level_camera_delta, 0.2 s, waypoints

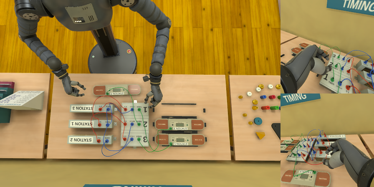R -349 1035 173, 69 71 -16, -19 -4 -98, 10, tips 15 29 124, 15 64 125, 6 44 74, -10 40 66, -22 39 59. L 49 1034 94, -51 69 -51, -64 10 76, 9, tips 15 -30 124, 15 -64 125, 7 -44 74, -10 -41 66, -22 -39 60. Base. Camera 1261, 0 99 15, 100 0 0

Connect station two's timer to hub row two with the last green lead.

R487485497500500501501t500500500i500501500m501500500l500500500 L506488515500500501501t500500500i499500500m500500500r500500500l500500500 B500500499
